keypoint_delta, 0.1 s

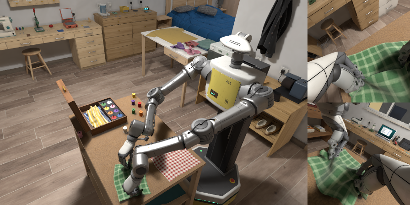R -123 1012 750, 12 98 -18, -71 -5 -70, 0, tips 19 52 130, 25 68 135, 6 55 138, -11 55 131. L -77 1028 615, 28 91 31, 76 -41 50, 0, tips 17 -42 134, 25 -53 136, 6 -51 135, -11 -51 131. Base. Camera 1054, 1 59 81, 100 -2 0

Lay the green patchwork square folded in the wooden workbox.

R500500500t499503499i499492497m500491495r500500500 L500499500499501499499501499t504467484i494521491m500510494r500500500 B500500500
